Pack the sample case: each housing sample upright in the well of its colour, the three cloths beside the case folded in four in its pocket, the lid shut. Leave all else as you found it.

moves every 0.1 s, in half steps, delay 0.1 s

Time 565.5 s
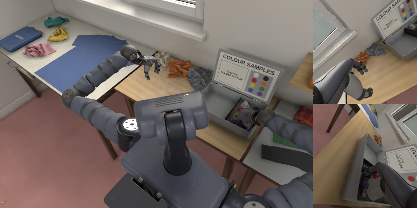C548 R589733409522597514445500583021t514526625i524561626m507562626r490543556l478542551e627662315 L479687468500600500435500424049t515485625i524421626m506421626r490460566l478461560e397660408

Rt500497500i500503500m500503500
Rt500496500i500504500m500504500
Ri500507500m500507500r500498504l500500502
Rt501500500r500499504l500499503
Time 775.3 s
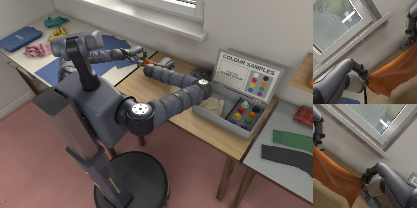C548 R500716512527588538553453571000t516544622i523559625m506556624r490543556l478542551e537680424 L461716545534588533439547436000t517457622i523443625m506445624r490457556l478458551e348691517

R523508525517502489500 L523506528514498486500
R523510528517500489500 L523510528514498486500
R523514528517500489500 L521514527514500486500
R523514525517500489500 L523514525515500487500
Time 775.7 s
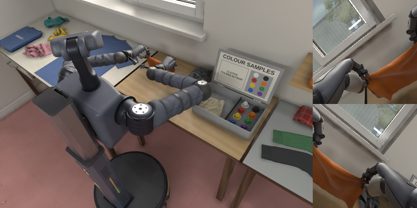C548 R506718519535579550548439563000t516544622i523559625m506556624r490543556l478542551e537683424 L467718552544579542445561442000t517457622i523443625m506445624r490457556l478458551e351698516

R520514522514500489500 L520514522515500487500
R517512520513500490500 L517512520511500489500
R514508514510500493500 L511510514508500491500
R509504508507500496500e497500503 L509506508506500494500m500507497
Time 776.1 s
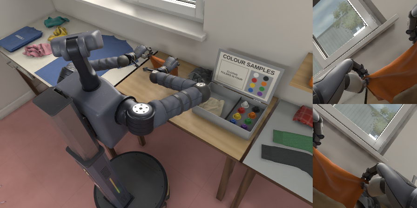C548 R510720523540572556544431558000t516544622i523559625m506556624r490543556l478542551e536686425 L471720557549572548450569448000t517457622i523443625m506445624r490457556l478458551e354704514

hold
R500500500
hold
hold
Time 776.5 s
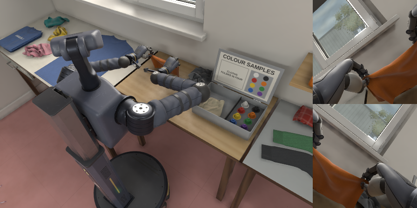C548 R511721524541571558543429556000t516544622i523559625m506556624r490543556l478542551e535686425 L472721558550571550451571449000t517457622i523443625m506445624r490457556l478458551e355705513

hold
hold
hold
hold
